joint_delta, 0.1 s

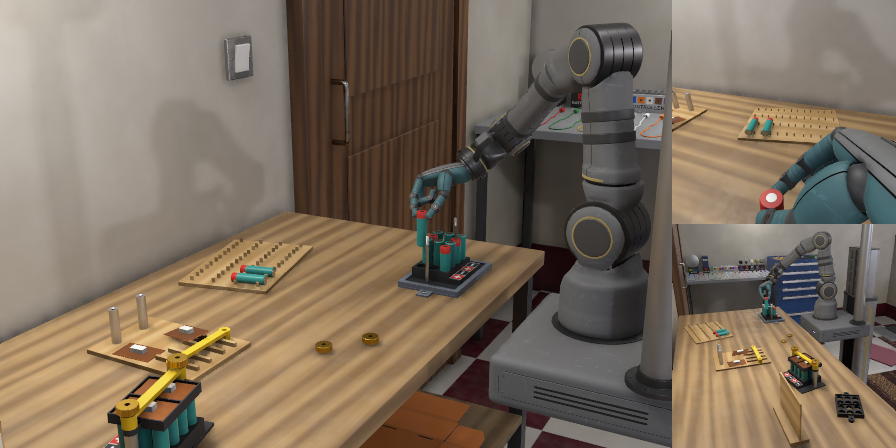R joints 11 0 -29 129 66 64 -62, 395 -51 130, 1 71 -71, 100 -1 0, 6, tips 12 26 105, 13 52 105, 6 38 53. Torso joints 461. Base. Camera -227 1263 573, 50 -81 -30, -86 -52 -3

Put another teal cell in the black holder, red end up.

R504531499511528497455494t501511497i501489497m500499501 B500500500
